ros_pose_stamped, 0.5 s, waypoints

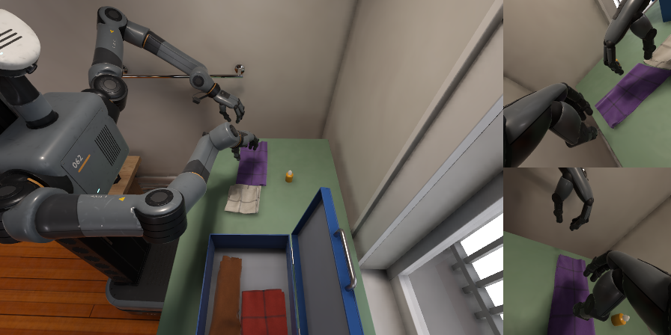R 504 244 118, 4 7 -100, 48 88 8, 55, tips 17 11 124, 27 82 125, 6 83 125, -16 83 121. L 448 417 142, 12 4 -99, -98 16 -12, 22, tips 17 -27 123, 25 -66 125, 6 -66 125, -14 -66 121. Base. Camera 584 -450 825, -5 65 -76, 100 5 -2
right_pose: {position: {x: 0.5038, y: 0.2438, z: 0.1175}, orientation: {x: 0.246, y: 0.968, z: 0.040, w: 0.009}}
right_gripper: {position: 0.0549}
right_thumb: {thumb_x: 0.0169, thumb_y: 0.0110, thumb_z: 0.1236}
right_index: {index_x: 0.0268, index_y: 0.0822, index_z: 0.1245}
right_middle: {middle_x: 0.0056, middle_y: 0.0826, middle_z: 0.1247}
right_ring: {ring_x: -0.0158, ring_y: 0.0827, ring_z: 0.1212}
left_pose: {position: {x: 0.4485, y: 0.4175, z: 0.1422}, orientation: {x: -0.647, y: 0.760, z: -0.025, w: 0.060}}
left_gripper: {position: 0.0222}
left_thumb: {thumb_x: 0.0171, thumb_y: -0.0274, thumb_z: 0.1234}
left_index: {index_x: 0.0253, index_y: -0.0663, index_z: 0.1245}
left_middle: {middle_x: 0.0056, middle_y: -0.0659, middle_z: 0.1248}
left_ring: {ring_x: -0.0143, ring_y: -0.0663, ring_z: 0.1212}
base: {forward: 0.0000, left: 0.0000, turn_left: 0.000}

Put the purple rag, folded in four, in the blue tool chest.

right_pose: {position: {x: 0.5290, y: 0.2894, z: 0.0692}, orientation: {x: 0.018, y: 1.000, z: 0.022, w: -0.001}}
right_gripper: {position: 0.0553}
right_thumb: {thumb_x: 0.0170, thumb_y: 0.0105, thumb_z: 0.1235}
right_index: {index_x: 0.0264, index_y: 0.0825, index_z: 0.1245}
right_ring: {ring_x: -0.0158, ring_y: 0.0829, ring_z: 0.1212}
left_pose: {position: {x: 0.4486, y: 0.4175, z: 0.1422}, orientation: {x: -0.647, y: 0.760, z: -0.025, w: 0.060}}
left_gripper: {position: 0.0226}
left_thumb: {thumb_x: 0.0170, thumb_y: -0.0271, thumb_z: 0.1236}
left_index: {index_x: 0.0254, index_y: -0.0666, index_z: 0.1245}
left_middle: {middle_x: 0.0056, middle_y: -0.0663, middle_z: 0.1248}
left_ring: {ring_x: -0.0138, ring_y: -0.0664, ring_z: 0.1212}
base: {forward: -0.0001, left: 0.0000, turn_left: 0.000}
